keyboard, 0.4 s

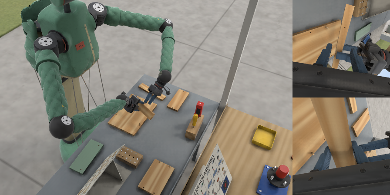R -16 1447 1354, 54 71 46, 54 -71 45, 50. L 36 1410 1360, -53 71 -46, -54 -70 -47, 45. Base. Camera 1612, 1 71 71, 100 -2 0

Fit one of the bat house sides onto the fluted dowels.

R> x10 L> a17 f25 s16 j1
